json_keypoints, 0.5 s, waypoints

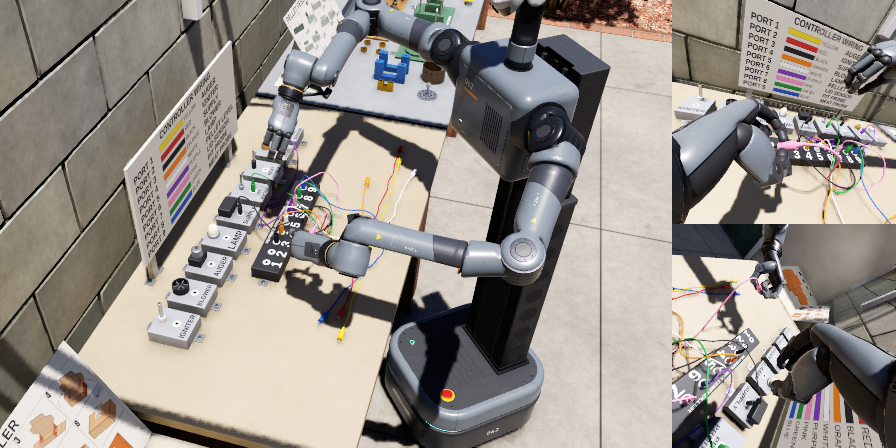R 579 -222 257, 28 -12 -95, 51 86 4, 25, tips 17 26 123, 25 68 125, 6 67 124, -13 40 67. L 591 21 169, -36 -73 -58, -89 46 -4, 0, tips 16 -34 107, 25 -56 109, 6 -45 64, -14 -42 57. Base. Camera 1090 1214 1361, -32 -67 -66, -91 41 3
{"right": {"points": [545.6, -207.6, 371.0, 567.5, -241.4, 255.7, 590.9, -202.6, 257.7], "thumb": [16.6, 25.7, 123.4], "index": [25.4, 67.6, 124.9], "middle": [5.6, 67.4, 124.5], "ring": [-13.1, 40.3, 66.6]}, "left": {"points": [634.1, 108.7, 238.7, 582.6, 25.6, 168.5, 600.3, 16.3, 169.3], "thumb": [15.6, -34.2, 106.9], "index": [24.7, -55.6, 108.9], "middle": [5.6, -45.1, 63.8], "ring": [-13.5, -42.4, 56.9]}, "base": [0.0, 0.0, 0.000]}

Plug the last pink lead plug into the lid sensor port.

{"right": {"points": [507.2, -85.5, 395.1, 542.9, -133.0, 288.4, 567.8, -94.8, 289.4], "thumb": [16.6, 25.9, 123.4], "index": [25.0, 67.5, 124.9], "ring": [-13.3, 40.2, 65.9]}, "left": {"points": [627.7, 95.3, 230.4, 560.0, 1.9, 196.0, 576.5, -9.0, 198.6], "thumb": [18.6, -44.3, 102.8], "index": [23.7, -45.9, 103.4], "middle": [5.6, -44.6, 64.3], "ring": [-13.4, -42.5, 56.8]}}
